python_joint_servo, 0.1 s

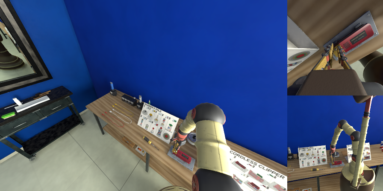R joints 25 15 47 95 0 23 54, 463 -202 73, -1 0 -100, -98 -19 1, 14. Torso joints 306. Base. Camera 64 175 1013, 80 -13 -59, -16 -99 0
arm.servo_j([0.438, 0.270, 0.826, 1.651, -0.001, 0.396, 0.943])
arm.gripper.move(0.014)
torso.move(0.306)
base.move(0.000, 0.000, 0.000)

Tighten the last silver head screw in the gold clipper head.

arm.servo_j([0.434, 0.279, 0.822, 1.643, 0.000, 0.402, 0.431])
